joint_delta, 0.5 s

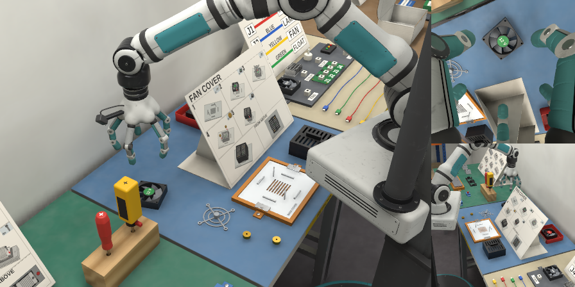R joints -47 43 77 0 61 99, 496 468 189, 0 -1 -100, 61 -79 0, 114, tips 0 -65 147, 62 -20 146, 38 53 147, -39 53 147, -62 -20 147. Torso joints 707. Base. Camera -422 884 922, 66 -46 -59, -58 -81 -1

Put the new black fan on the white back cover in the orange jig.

R501598508504392468501t500499500i499500500m500500500r500500500l499500500 B500500500
